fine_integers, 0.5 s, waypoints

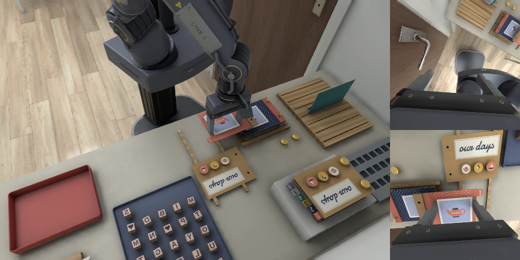R 424 -184 80, 0 0 -100, -35 -94 0, 83. L 272 269 355, 0 0 -100, 0 -100 0, 110. Base. Camera 677 -570 668, -41 42 -81, 71 70 1
42357,-18385,8019,-30922,5506,-12,8282,27233,26911,35543,31398,-2,-38,11000,0,0,0

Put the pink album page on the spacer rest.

39412,-25196,4384,-30918,5636,20,7304,27223,26883,35555,31407,0,-17,11000,40,30,8
